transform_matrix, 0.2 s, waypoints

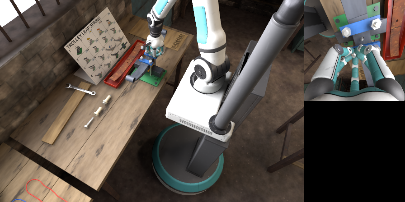R 410 -194 1017, 0 0 -100, 33 -94 0, 10, tips 0 -15 145, 13 -5 145, 10 7 144, -5 12 144, -15 -2 145. Base. Camera 26 626 1923, 24 -48 -85, -90 -44 0
matrix: 0.945 0.328 -0.004 0.410 0.328 -0.945 0.003 -0.194 -0.002 -0.004 -1.000 1.017; gripper: 0.010; thumb: 0.000 -0.015 0.145; index: 0.013 -0.005 0.145; middle: 0.010 0.007 0.144; ring: -0.005 0.012 0.144; little: -0.015 -0.002 0.145
base: 0.000 0.000 0.000

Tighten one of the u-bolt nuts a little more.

matrix: 0.980 0.198 -0.004 0.409 0.198 -0.980 0.003 -0.194 -0.003 -0.004 -1.000 1.019; gripper: 0.007; thumb: 0.001 0.009 0.128; index: -0.018 0.005 0.119; middle: -0.011 -0.007 0.126; ring: 0.003 -0.011 0.128; little: 0.019 -0.009 0.121
